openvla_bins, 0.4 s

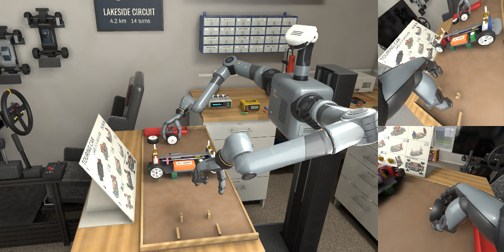R -93 63 1536, 7 99 -9, -99 6 -14, 55, tips 16 12 124, 27 84 125, 6 83 125, -13 40 61. L 71 207 977, -1 91 41, 80 25 -54, 73, tips 17 -2 123, 28 -91 125, 6 -92 124, -13 -40 66. Base. Camera 737, 1 -91 -41

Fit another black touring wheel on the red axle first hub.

127 118 121 128 128 128 106 128 128 128 128 128 128 128 128 128 128 128 127 128 128 128 128 128 128 196 128 128 128 128 128 128 128 128 128 128 128 128 128 128 128
